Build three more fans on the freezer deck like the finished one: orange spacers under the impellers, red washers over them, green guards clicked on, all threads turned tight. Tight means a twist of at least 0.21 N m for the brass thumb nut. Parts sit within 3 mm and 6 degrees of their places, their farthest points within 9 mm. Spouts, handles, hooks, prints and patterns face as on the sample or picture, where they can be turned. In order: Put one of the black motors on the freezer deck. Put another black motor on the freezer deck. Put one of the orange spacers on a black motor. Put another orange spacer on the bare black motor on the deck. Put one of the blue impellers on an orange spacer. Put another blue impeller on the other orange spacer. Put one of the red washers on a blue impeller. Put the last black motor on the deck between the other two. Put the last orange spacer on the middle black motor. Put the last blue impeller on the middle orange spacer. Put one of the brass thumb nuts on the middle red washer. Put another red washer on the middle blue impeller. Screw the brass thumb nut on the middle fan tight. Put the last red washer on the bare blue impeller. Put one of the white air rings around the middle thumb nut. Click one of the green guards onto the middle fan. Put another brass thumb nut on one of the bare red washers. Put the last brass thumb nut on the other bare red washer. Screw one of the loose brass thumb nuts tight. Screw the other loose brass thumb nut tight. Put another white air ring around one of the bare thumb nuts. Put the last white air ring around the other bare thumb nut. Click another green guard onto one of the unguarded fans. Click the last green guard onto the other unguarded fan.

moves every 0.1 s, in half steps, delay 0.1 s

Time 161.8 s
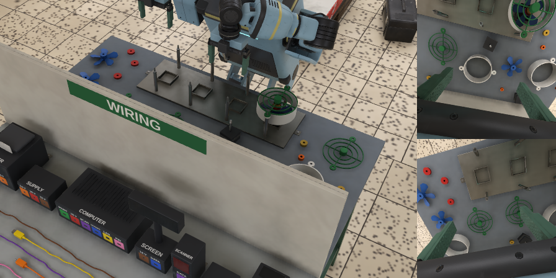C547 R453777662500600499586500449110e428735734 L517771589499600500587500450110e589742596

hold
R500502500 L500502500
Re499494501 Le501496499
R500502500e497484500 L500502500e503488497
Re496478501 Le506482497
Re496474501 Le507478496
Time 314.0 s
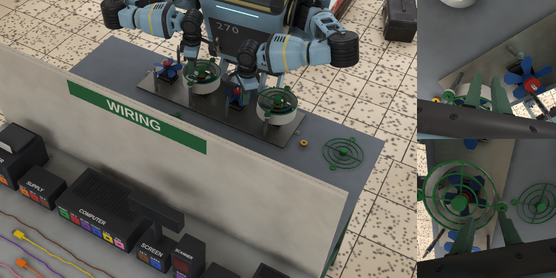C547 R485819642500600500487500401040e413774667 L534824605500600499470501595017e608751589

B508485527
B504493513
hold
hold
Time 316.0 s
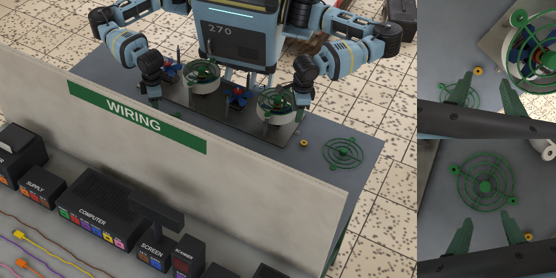C547 R450832601501600500523500403048e403781663 L583827587499600500499500600048e653765619

R433528426497484500500 L530578488499508499500
R434530425497484500500 L514560495e497510497
R436528426499482501500 L504536499e495502494
R441524432499484501500 L500516497
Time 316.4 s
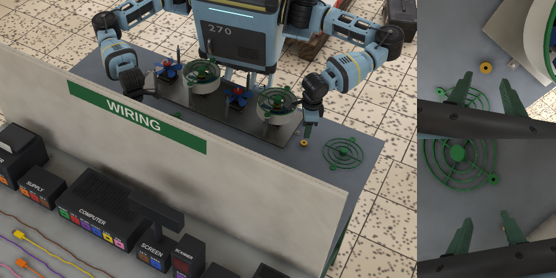C547 R435839586501600500535500406048e408783658 L591843584500600500505500600048e655770622

R449522441497486500500 L500506500
R464516457497490500500
R480510473499494501500
R490504487
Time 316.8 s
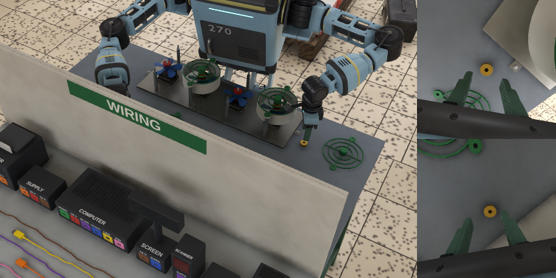C547 R423844574501600500544499410048e416784650 L591845584500600499505501600048e655770622

hold
R501498499500500500500
hold
hold
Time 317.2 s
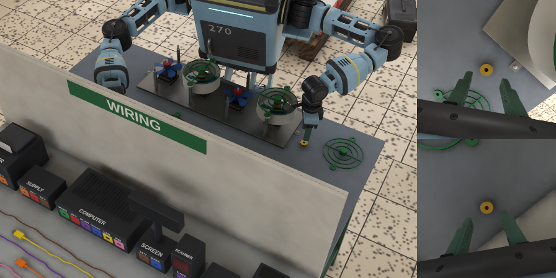C547 R422844572500600499545499411048e417784649 L591845584500600499505501600048e655770622

hold
hold
R500512500500504500500 L500512500
R501524501500506500500 L500524500501498501500
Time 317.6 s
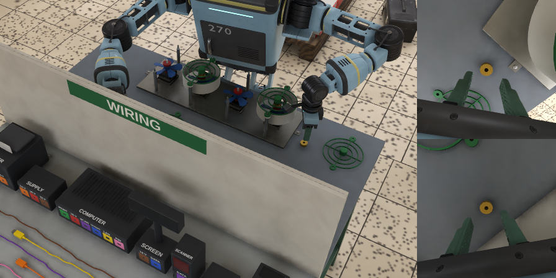C547 R422844572500600499545499411048e417784649 L591845584500600499505501600048e655770622

R501540501500510500500 L501540501501496501500
R500546500500512500500 L501548501500496500500
R500544500500508500500 L500546500500496500500
R500536500 L500536500
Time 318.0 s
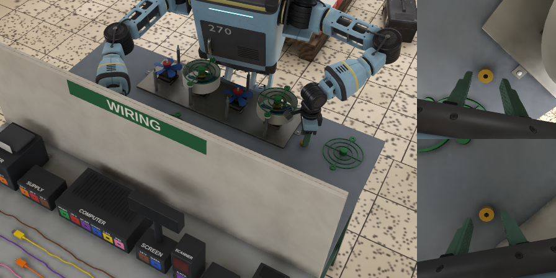C547 R423853572501600500538500408048e419788649 L591854584500600500502500600048e654772620

R500526500 L500524500
R501516501 L500514500
R500508500 L500506500
hold
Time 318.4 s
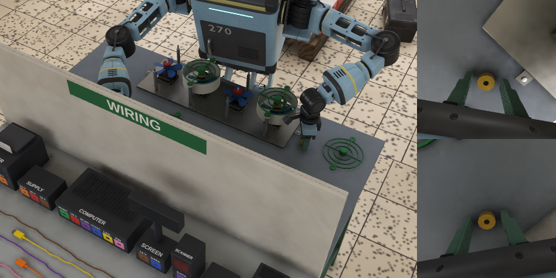C547 R423858572500600500538499407048e420791648 L591859584500600500502500600048e653773619

hold
R501498499500500500469 L500500500500500500469
hold
hold
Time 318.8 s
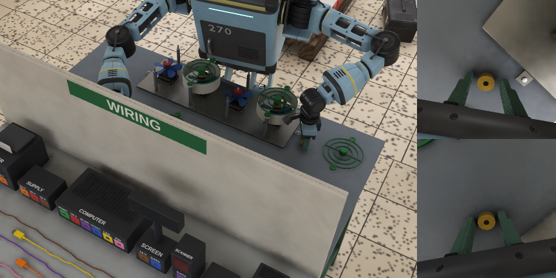C547 R423858572500600500538499407032e420791648 L591859584500600500502500600039e653773619

hold
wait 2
R500498500 L500498500
R503486503 L500486500
R507470507 L500470500
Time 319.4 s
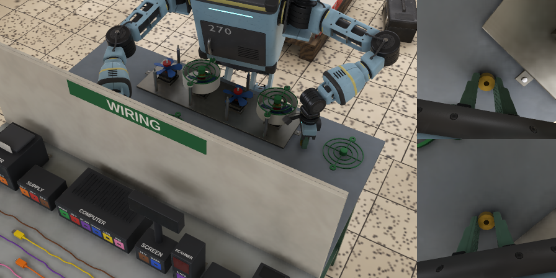C547 R423858572500600500538499407025e420791648 L591859584500600500502500600025e653773619

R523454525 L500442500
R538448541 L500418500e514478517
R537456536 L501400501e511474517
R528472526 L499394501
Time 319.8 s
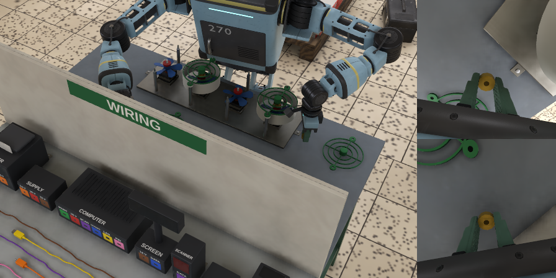C547 R427849576500600499538499407025e414787653 L591847584500600500502500600025e655770622

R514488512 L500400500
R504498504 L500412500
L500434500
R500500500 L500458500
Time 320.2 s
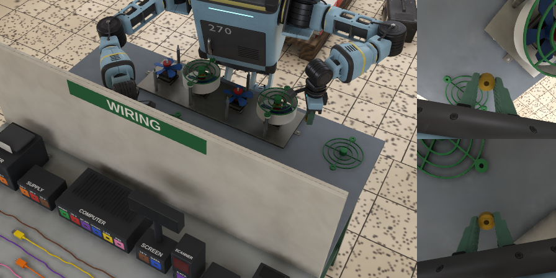C547 R431845580500600499538499407025e411786655 L591825585499600500502500600025e657766625

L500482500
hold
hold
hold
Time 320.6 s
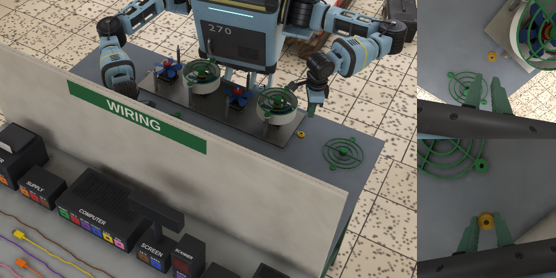C547 R431846580500600499538499407025e411786655 L591819585500600500502500600017e657765625

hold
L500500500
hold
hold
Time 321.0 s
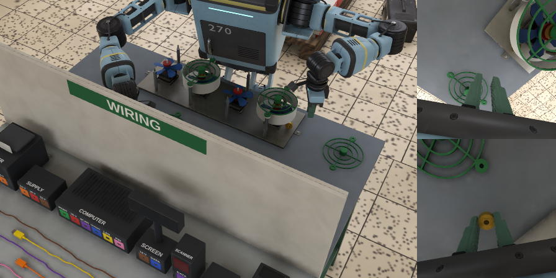C547 R431846580500600499538499407025e411786655 L591820585500600500502500600017e657765625

hold
L500502500503504500525
L500506500506508500500
L500512500511514503500
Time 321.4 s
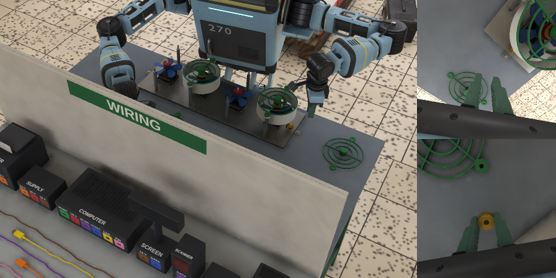C547 R431846580500600499538499407025e411786655 L591820585500600501503499600025e657765625

L499518501515520505500
L497520500518524508500
L497522500520528509500
L496522501520528509500
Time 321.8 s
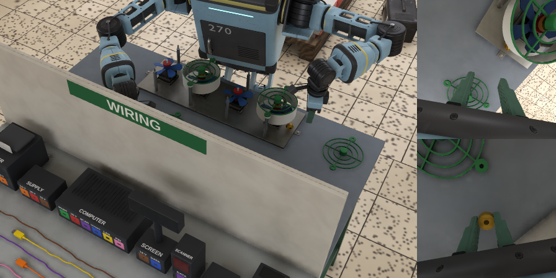C547 R431846580500600499538499407025e411786655 L591823585497599512517489598042e655766622

L496522504521528510500
L496522504519528512500
L496522504519528512500
L494522503519528515500
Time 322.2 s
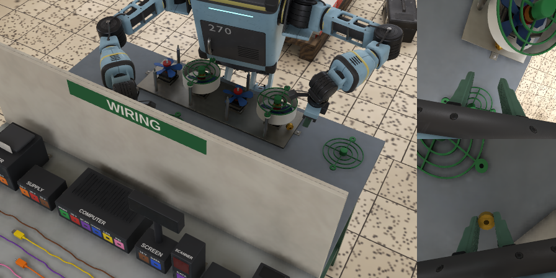C547 R431846580500600499538499407025e411786655 L590828585494596528539477589042e652767619

L494522503519528515500
L496520504518526516500
L494520505519526518500e481504480
L491520505518524519500
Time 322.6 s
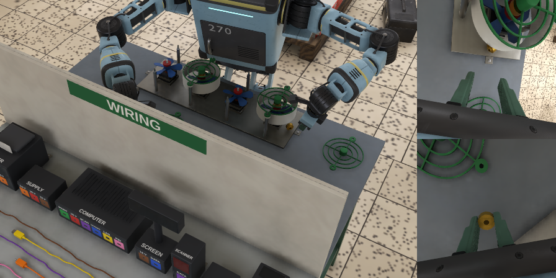C547 R431846580500600499538499407025e411786655 L589833586491590543559470575042e649769614

L491520505518524519500
L493520507519524520500
L493520507518524522500
L490520507516522523500
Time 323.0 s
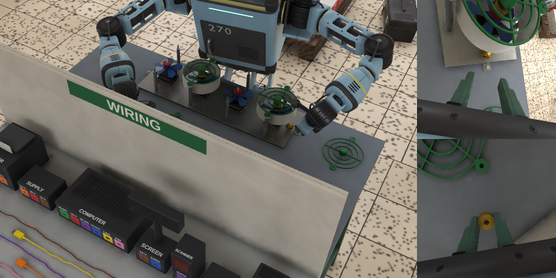C547 R431846580500600499538499407025e411786655 L587837587487581557576471558042e644771610

L490520507516522523500
L491520508516522523500
L491518508518520525500
L488518508518518525500
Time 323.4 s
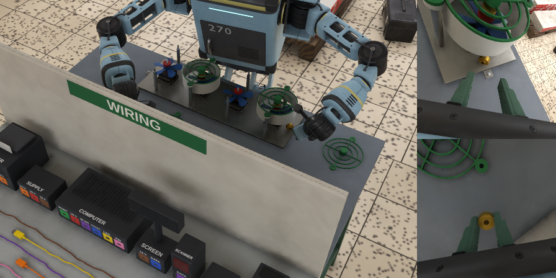C547 R431846580500600499538499407025e411786655 L585841589485570569589479540042e639776606

L488518508516518526500
L490518510515516524500
L491516508514514523500e476518487
L491510505509510516500
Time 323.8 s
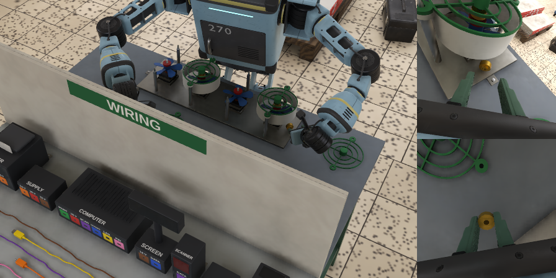C547 R431846580500600499538499407025e411786655 L583845591483558580596493526042e634782603

L496506504505506509500
hold
L500500500501500501500
hold
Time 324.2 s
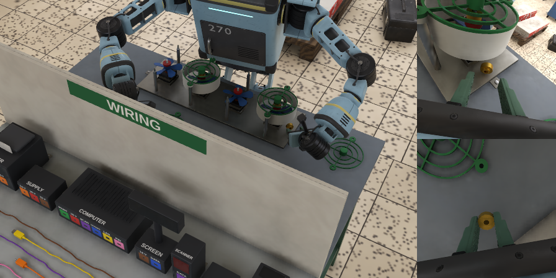C547 R431846580500600499538499407025e411786655 L582847592482552583598500521042e631783601

hold
L498506513
L495514527500502500500
L493520539500504500500
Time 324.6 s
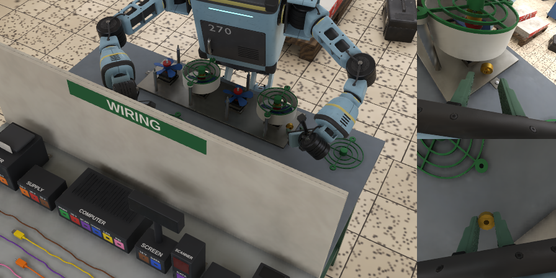C547 R431846580500600499538499407025e411786655 L582847592482552584598500521042e632784602

L492524546
L492522544500502500500
L493518534
L495514521
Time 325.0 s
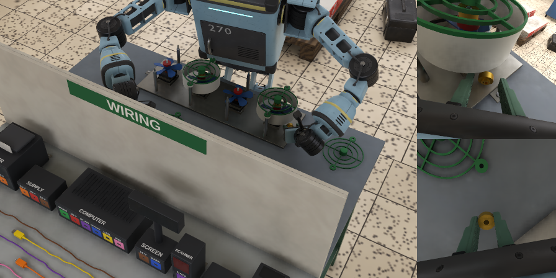C547 R431846580500600499538499407025e411786655 L580852602484552584598500518042e634785604

L498508513
hold
hold
L500500500500500500475
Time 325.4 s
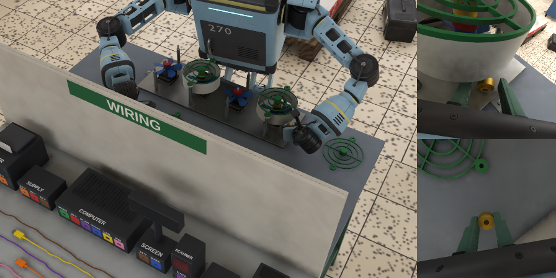C547 R431846580500600499538499407025e411786655 L579854605484552584598500518042e635786604

hold
hold
hold
L500500497
